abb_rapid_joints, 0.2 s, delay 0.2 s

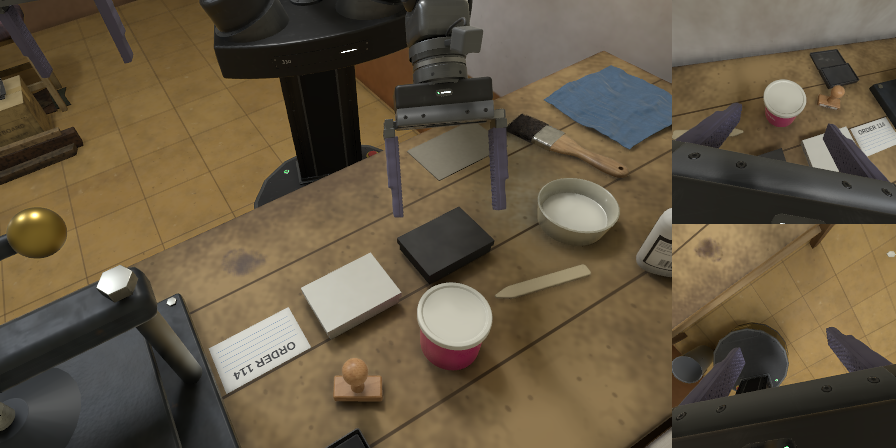R joints -73 10 -92 97 -9 77 -16, 431 -366 280, 0 0 -100, 0 -100 0, 110. L joints -36 45 -36 88 17 12 -14, 747 87 172, 70 -11 -71, -16 -99 -1, 110. Torso joints 537. Camera 1120 -68 601, -66 3 -75, 16 98 -10
T_ROB_R: MoveAbsJ [-73.3,10.0,-91.9,97.1,-9.2,77.0,-16.4], vmax, fine, tool0;
T_ROB_R: g_MoveTo 110.0;
T_ROB_L: MoveAbsJ [-36.3,45.1,-35.6,87.5,16.7,11.8,-14.0], vmax, fine, tool0;
T_ROB_L: g_MoveTo 110.0;
Set_torso [537.1];

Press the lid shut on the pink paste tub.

Stop;
